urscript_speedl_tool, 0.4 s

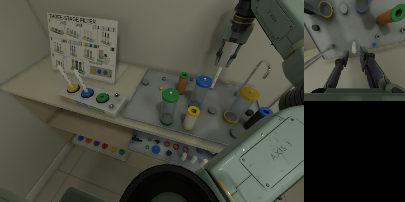R 307 309 495, 0 100 0, -84 0 53, 32. Base. Head 18 49. Camera 1326, 0 75 66, 100 0 0

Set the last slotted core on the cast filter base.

speedl(in_tool([-0.001, -0.003, 0.093, 0.00, 0.00, 0.00]), a=5)
rq_move(187)
set_base([0.000, 0.000, 0.000])
set_head([0.00, 0.00])
